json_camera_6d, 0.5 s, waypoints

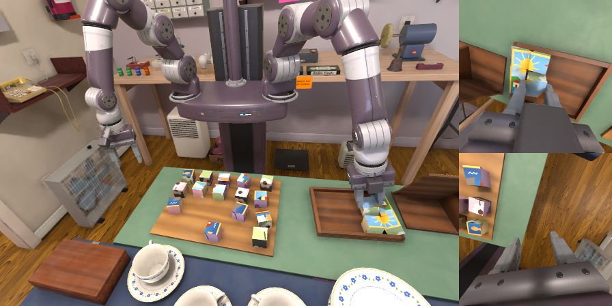R -344 25 787, 9 80 59, -96 23 -16, 60. L 385 132 637, 31 78 55, -94 17 29, 38. Base. Camera 1357, -9 -80 -59
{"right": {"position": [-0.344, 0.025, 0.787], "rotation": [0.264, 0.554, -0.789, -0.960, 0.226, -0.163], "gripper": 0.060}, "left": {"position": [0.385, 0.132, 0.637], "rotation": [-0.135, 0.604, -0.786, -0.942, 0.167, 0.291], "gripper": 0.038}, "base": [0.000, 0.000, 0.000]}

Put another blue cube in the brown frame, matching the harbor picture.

{"right": {"position": [-0.344, 0.025, 0.787], "rotation": [0.264, 0.555, -0.789, -0.960, 0.226, -0.163], "gripper": 0.060}, "left": {"position": [0.391, 0.154, 0.648], "rotation": [-0.137, 0.602, -0.787, -0.942, 0.167, 0.291], "gripper": 0.000}, "base": [0.000, 0.000, 0.000]}
